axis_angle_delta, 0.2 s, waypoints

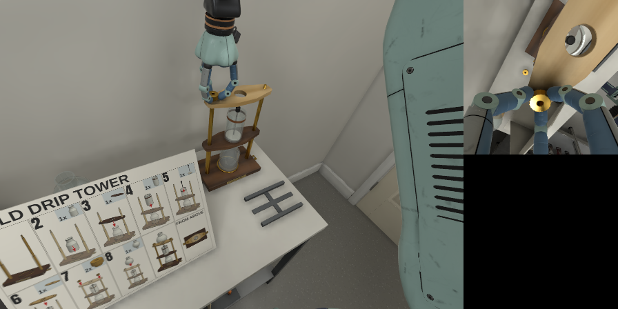R 555 -61 339, 0 1 -100, -100 -5 0, 22, tips 0 -19 146, 15 9 146, -17 10 146. Base. Camera 118 194 657, 54 -43 -72, -51 -85 13

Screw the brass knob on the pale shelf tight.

position: 0.0 0.1 0.1; rotation: 0.00 0.00 1.00 26.0; gripper: 2.7; thumb: 0.0 -0.3 0.0; index: 0.3 0.1 0.0; middle: -0.3 0.2 0.0
base: 0.0 0.0 0.0
